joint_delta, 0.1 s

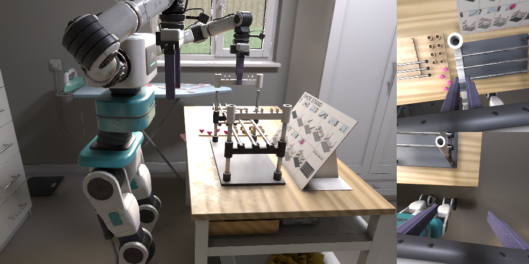R joints 140 70 -96 129 131 -110 66, 260 -279 365, 0 0 -100, 0 -100 0, 128. L joints 108 34 -89 86 104 -102 59, 495 176 302, 0 1 -100, 10 -99 -1, 15. Torso joints 389. Base. Camera 358 -1094 553, -3 93 -36, 100 4 2

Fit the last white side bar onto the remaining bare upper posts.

R500499500500500500500500 L486506499510494513497485
